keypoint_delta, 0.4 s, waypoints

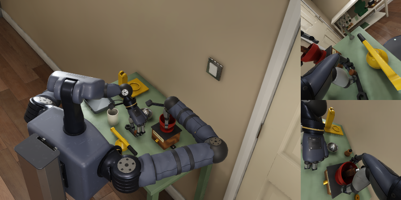R 151 1297 1257, 0 100 -1, 13 1 99, 83, tips 15 -1 124, 24 97 126, 6 96 125, -10 40 66, -21 39 60. L 4 1419 1276, 0 100 -1, -68 1 74, 17, tips 15 -30 124, 24 -62 126, 6 -61 125, -11 -42 56, -22 -42 51. Base. Camera 1449, 4 68 73, 100 -5 0

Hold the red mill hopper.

R500500500502500510499500490t500503500i500494500m500495500r500500500l500500500 L500490500487500515514500485t500508500i500489500m500488500r501502506l501502505 B500500500
